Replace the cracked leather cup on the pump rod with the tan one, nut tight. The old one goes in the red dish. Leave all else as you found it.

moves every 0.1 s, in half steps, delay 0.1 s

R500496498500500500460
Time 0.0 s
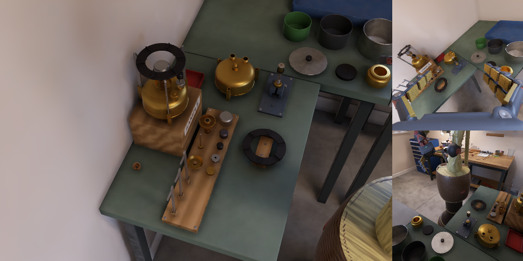C555 R617713446439554557579535551132e614604346

R497496497499498498460
R493496496498494493460
R484494498494486484500
R474492498488478474460
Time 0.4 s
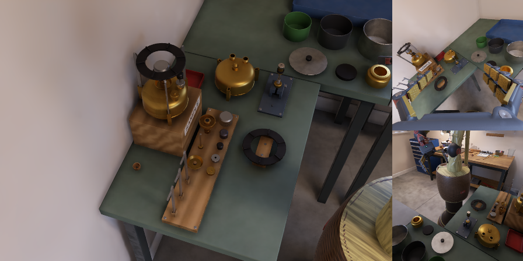C555 R616713445439557555578533553129e613604345

R459490498483468461460
R451488501481460450460
R445494507485456443460
R443500513494454441460
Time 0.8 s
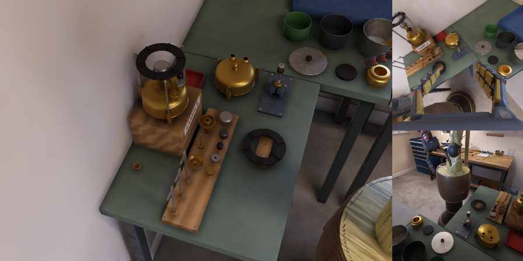C555 R607711446449580532571518568095e612602341

R439510524504454439460
R432524537514454442460
R419536546522454450464
R410546550527458465500
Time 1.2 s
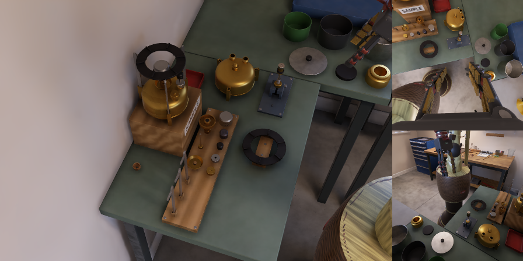C555 R595714452477594523550492586063e615601344

R406554549527464480500
R407556544525472491500
R416556540513486497500
R428556542492506500500
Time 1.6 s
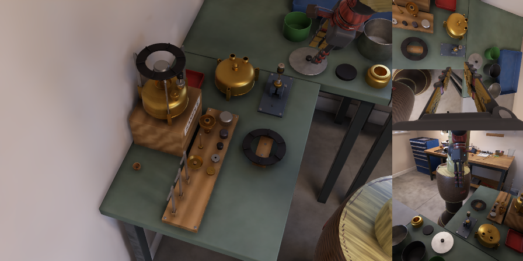C555 R572726465487592537521467592036e611602357

R443554548476522498500
R459550552466534496500
R472540547462538495500
R481530539464536496500
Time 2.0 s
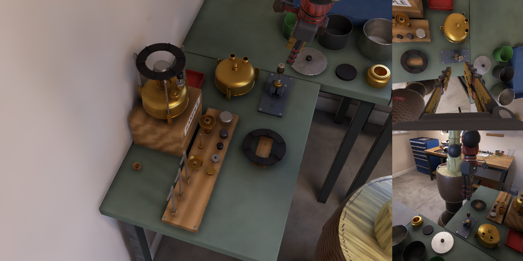C555 R561737475495598520537483591036e600608380

R487522530470530495500
R492514517480520497500
R496506509490512500500
R500498500496506501500
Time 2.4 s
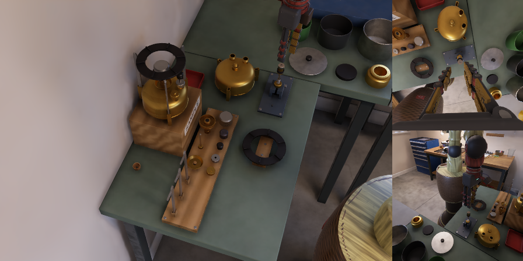C555 R558742482500600501553499584036e592616398

R500496498
hold
hold
hold
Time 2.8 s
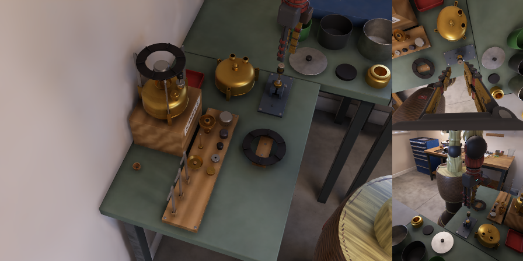C555 R558742482500600500555500583036e592617400

hold
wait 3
R501496494
R501494494
hold
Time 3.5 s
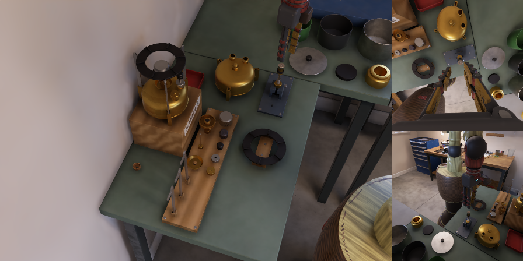C555 R558742482500600500555500584036e592617400

hold
hold
R500504500500506500492
R500512500500514498500
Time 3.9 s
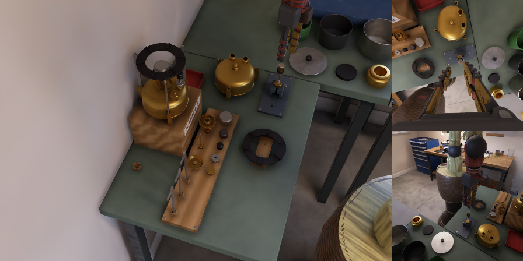C555 R558742482500600500555500584036e592617400

R501524502500524498500
R501532506502532500500
R500536508502538500500
R501536506502536500500
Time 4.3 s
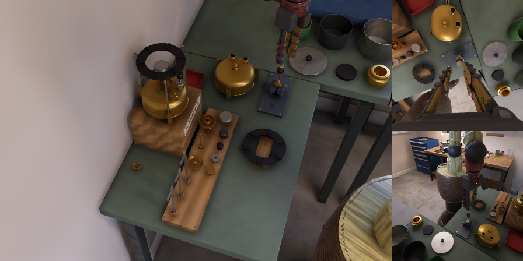C555 R558747483500600500568500574031e591619403

R501534502502526500500
R502530499500514500500
R500520498
R500508498
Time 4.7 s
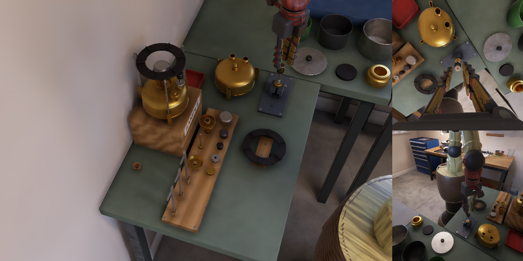C555 R558755484500600500581500559028e590622406

R500500498
R501496496502500500472
hold
hold
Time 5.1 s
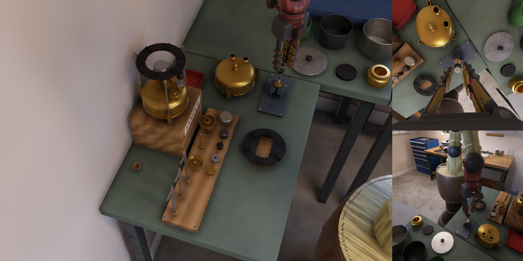C555 R558757484500600500581500559028e589623407

hold
hold
hold
hold
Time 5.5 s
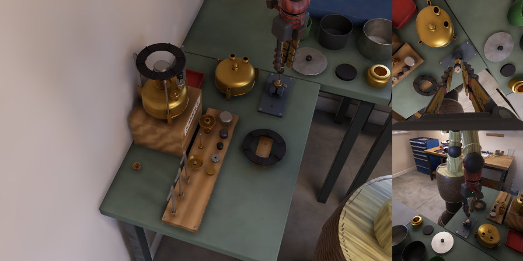C555 R558756484500600501581500559022e589623407

hold
hold
hold
hold
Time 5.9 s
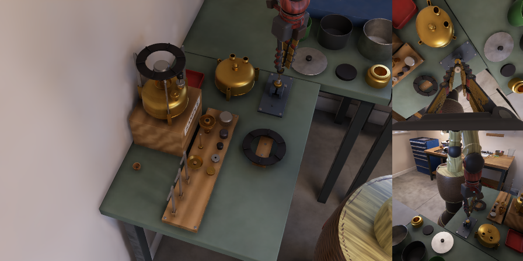C555 R558757484500600501581500559016e589623407

hold
R500496498500488500500
R498496500500478500500
R498496500500472498500
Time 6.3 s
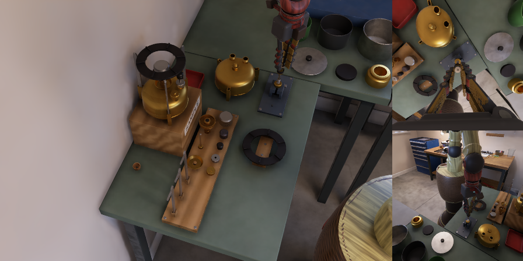C555 R558757484500600501581500559016e589623407

R496496501500470500500
R496496499500460500500
R496496499502446500500
R496496499501424502500
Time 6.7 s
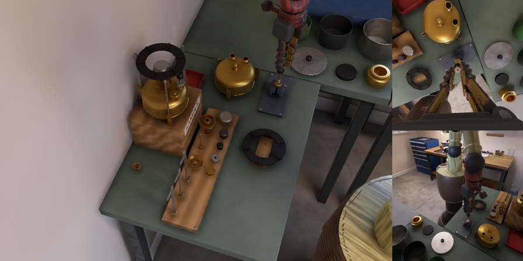C555 R558756484501600500567500575016e589623408

R497496497501404502500
R497496495500392502500
R497496495500388500500
R498496493500388500500
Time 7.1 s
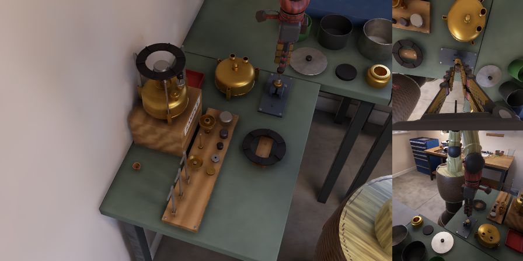C555 R558756484501600500504500600016e589623407

R498496493500390502500
R498496491500390502500
R498496491498390501500
R500496492498388500500
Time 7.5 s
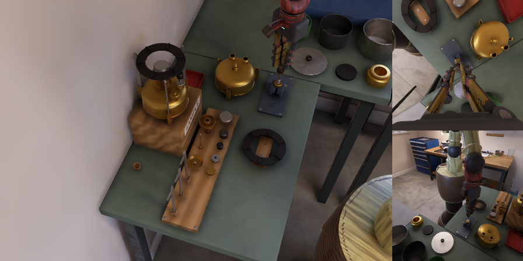C555 R558756485501600501431500572016e589623407

R502496492498388500500
R502496492498388500500
R501496494498390500500
R501496494498390500500
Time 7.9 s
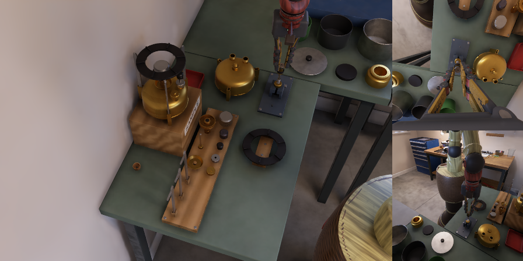C555 R558756485501600502400501501016e589623406

R501496494498390500500
R501496494498388500500
R503496495498388500500
R503496495498390500500
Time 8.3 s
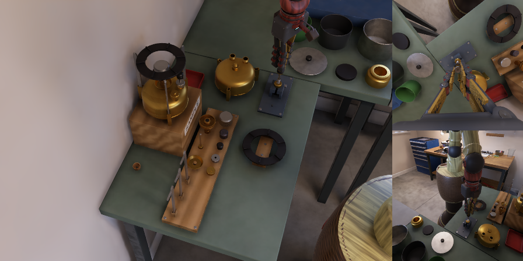C555 R558756485500600501430501429016e589623407

R503496495499390498500
R503496497499390498500
R503496497499390498500
R503496497500388500500
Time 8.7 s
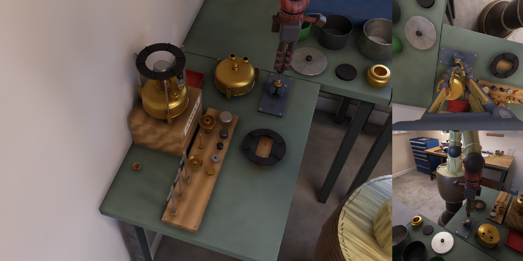C555 R558756485500600501502501400016e589623407

R503496497500388500500
R503496497500390500500
R503496497500390498500
R503496497500390498500
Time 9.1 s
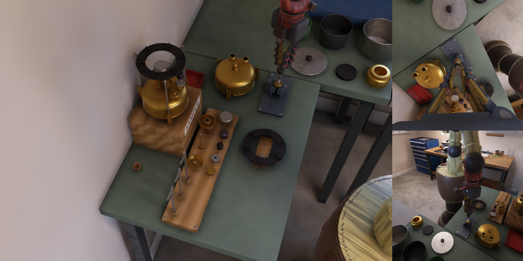C555 R558756484500600501573501432016e589623407

R503496497500392500500
R503496497500410500500
R503496497500434500510
R502496499500464500508
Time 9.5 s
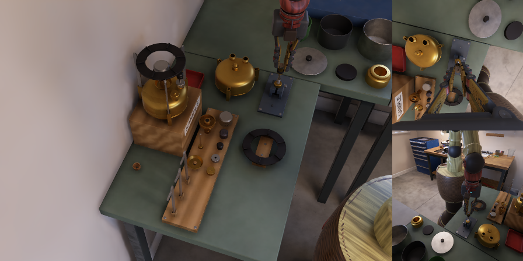C555 R558756484500600501600500499016e589623407

hold
hold
hold
hold
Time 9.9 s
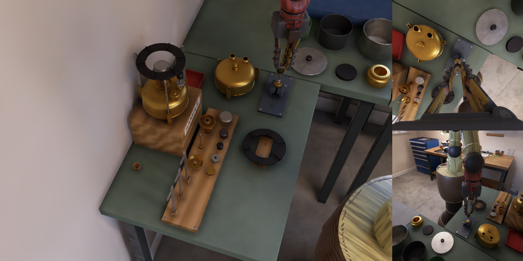C555 R558756484500600501599500515020e589623407

hold
R499496496
hold
hold
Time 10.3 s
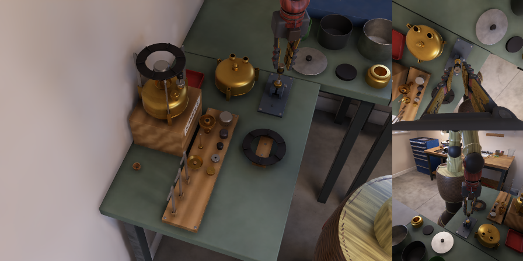C555 R558756484500600501599500514024e589623407

hold
R500498498500522500500
R500498498500550500500
R500496498500580500500
R500496498500600498500
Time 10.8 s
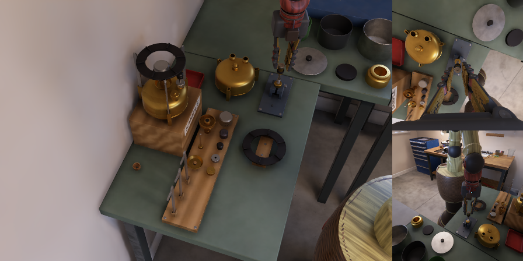C555 R558756484500600500600500498024e589623407

R501496496500610498500
R501498496500614500500
R500496498502614500500
R500496498502614500500
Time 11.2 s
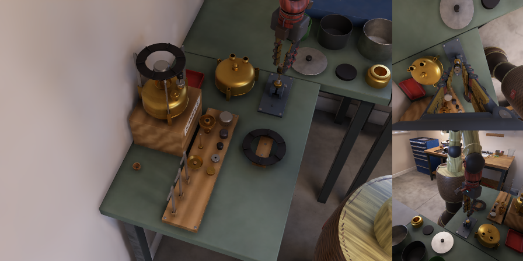C555 R558756484501600500577500437024e589623407

R500496498500614500500
R501496496500614500500
R502496499500614500500
R501496496500614500500
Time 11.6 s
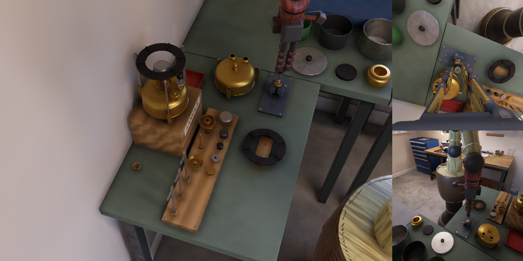C555 R558756485500600501495501400024e589623407

R501498496500614500500
R501498496500614500500
R501496496500614500500
R501496496500614500500
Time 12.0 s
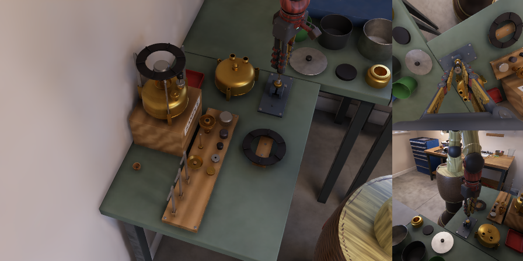C555 R558756484500600501423501436024e589623407

R501496496500612500500
R501498496500612500500
R500496498500614500500
R500496498500614500500
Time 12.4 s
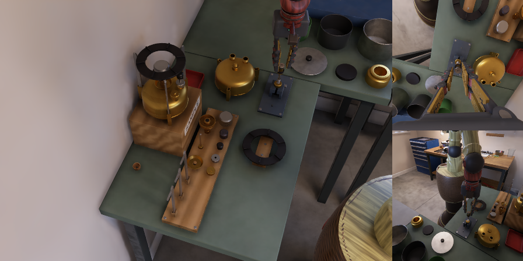C555 R558756484500600501401500513024e590623407

R500496498500614500500
R501496496500614500500
R499496496500614498500
R499496496500614498500
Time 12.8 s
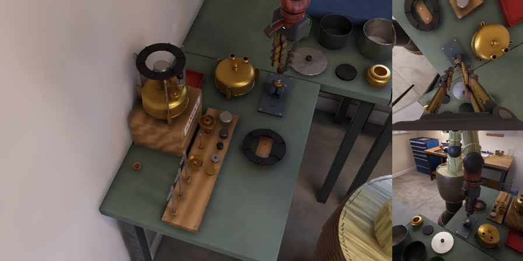C555 R558756484500600500443500582024e590624407

R499498498502614500500
R500496498502614500500
R500496498500614500500
R499496498500610500488
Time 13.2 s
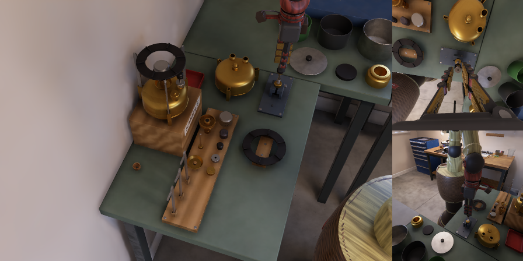C555 R558756484500600501522499597024e589624406

R499498498500590500500
R500496498502562500500
R500496498502512500500
R501496496500464500500
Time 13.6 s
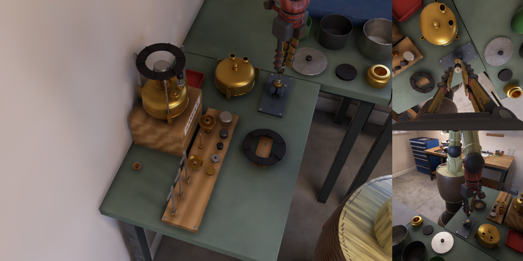C555 R558756484500600500574500567024e589624406

R501496496500424500500
R501496496500400500500
R501496496500388500495
R501496496500386500500
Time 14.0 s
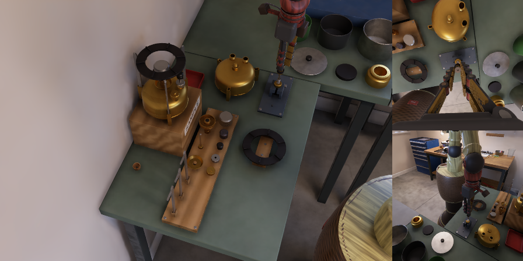C555 R558756484500600501540499592016e590624406

R501496496500386500500
R501496496500386500500
R501496496500386500500
R501496496500386500500
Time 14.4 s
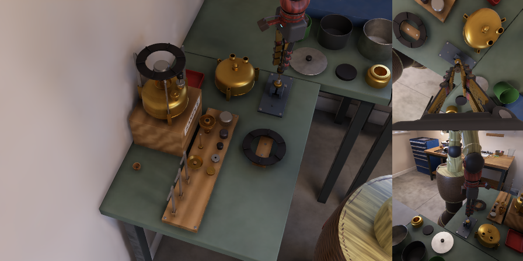C555 R558756484500600501460499591016e590624406

R501496496500386500500
R501496496500388500500
R501496496500388500500
R501496496500386500500
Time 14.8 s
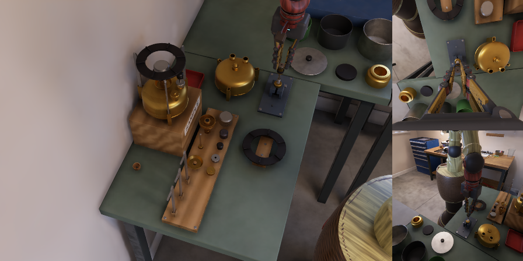C555 R558756485500600501409500542016e590624406

R501496496498386500500
R501496496498386500500
R501496496500386500500
R501496496500386500500
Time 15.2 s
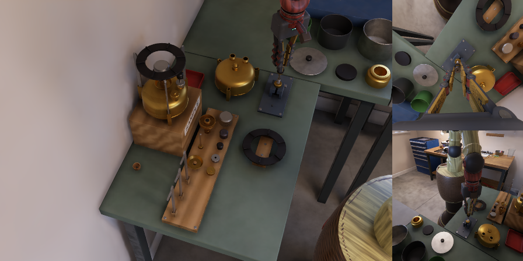C555 R558756485500600500412500452016e590624406

R501496496500386500500
R501496496500386498500
R501496496500386500500
R501496496500386500500
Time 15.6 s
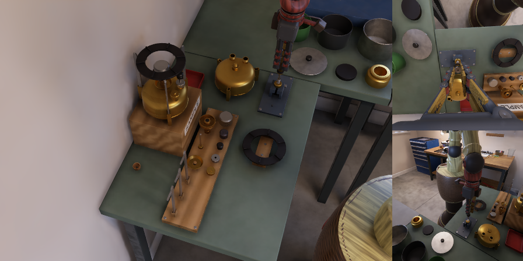C555 R558756485500600501476501403016e590624406

R501496496500386500500
R501496496500386498500
R501496496500386498500
R501496496500386500500
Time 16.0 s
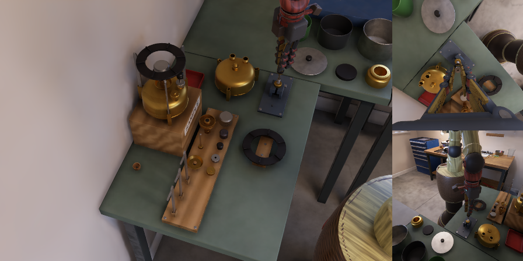C555 R558756485500600501555500417016e590624406

R503496497500386500500
R503496497500390500500
R503496497500410500500
R503496497500434500510
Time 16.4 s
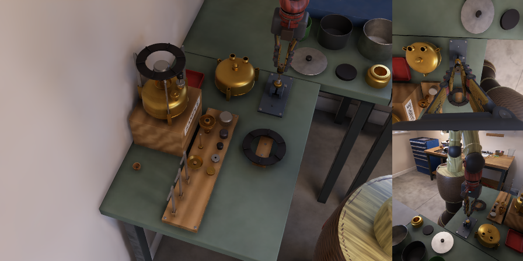C555 R558756484500600501599500483016e590624406

R503496497500464500508
hold
R501496496500498500500
hold
